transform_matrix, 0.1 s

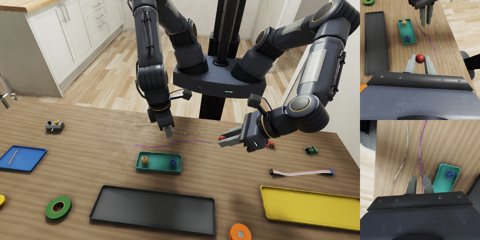R 539 -149 66, -9 17 -98, 89 45 -1, 18. L 590 38 132, -12 -69 -71, -98 18 -1, 23. Camera 1005 -27 570, -72 -13 -68, -21 98 4
right matrix: -0.443 0.892 -0.093 0.539 0.876 0.453 0.168 -0.149 0.192 -0.007 -0.981 0.066; gripper: 0.018
left matrix: -0.129 -0.984 -0.121 0.590 -0.698 0.177 -0.694 0.038 0.704 -0.005 -0.710 0.132; gripper: 0.023

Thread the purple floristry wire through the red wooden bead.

right matrix: -0.504 0.858 -0.097 0.543 0.842 0.513 0.165 -0.144 0.191 0.001 -0.982 0.059
left matrix: -0.125 -0.985 -0.120 0.590 -0.698 0.173 -0.695 0.038 0.705 -0.003 -0.709 0.132; gripper: 0.000
